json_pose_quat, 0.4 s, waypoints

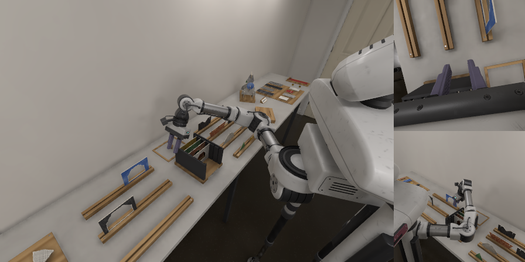R 707 -162 163, 17 37 -91, 91 -42 -1, 32. Base. Camera 444 440 753, 19 -78 -60, -96 -26 3
{"arm": {"position": [0.707, -0.162, 0.163], "rotation": [0.115, -0.823, -0.527, -0.174], "gripper": 0.032}, "base": [0.000, 0.000, 0.000]}

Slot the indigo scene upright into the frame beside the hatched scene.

{"arm": {"position": [0.845, -0.073, 0.145], "rotation": [0.120, -0.821, -0.525, -0.193]}}
